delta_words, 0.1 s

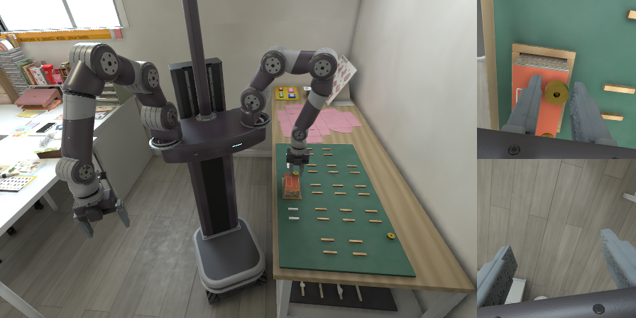R -426 587 477, 0 100 0, 94 0 33, 94. L 226 744 878, 1 100 0, 99 0 -15, 34. Base. Camera 1621, -3 59 80, 100 5 0

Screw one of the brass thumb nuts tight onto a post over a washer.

R right 0 tipaway 0 L right 1 ccw 27 B500500500
